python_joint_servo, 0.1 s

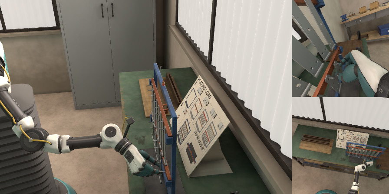R joints 25 39 64 -19 -50 133, 557 -679 908, 80 -26 -55, -30 -95 1, 10, tips 15 30 124, 15 65 125, 7 44 68, -10 41 60, -22 40 55. Torso joints 315. Base. Camera 217 -1431 1681, 32 81 -49, 92 -38 -3
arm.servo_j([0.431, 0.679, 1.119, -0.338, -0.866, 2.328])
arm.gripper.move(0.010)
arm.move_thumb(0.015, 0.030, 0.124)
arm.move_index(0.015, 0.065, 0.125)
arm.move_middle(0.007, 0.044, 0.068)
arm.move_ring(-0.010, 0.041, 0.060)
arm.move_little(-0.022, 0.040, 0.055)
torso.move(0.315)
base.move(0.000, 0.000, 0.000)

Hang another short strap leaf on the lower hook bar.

arm.servo_j([0.480, 0.657, 1.048, -0.367, -0.830, 2.321])
arm.gripper.move(0.000)
arm.move_thumb(0.016, 0.034, 0.123)
arm.move_index(0.016, 0.061, 0.124)
arm.move_middle(0.007, 0.044, 0.069)
arm.move_ring(-0.010, 0.041, 0.061)
arm.move_little(-0.021, 0.040, 0.054)
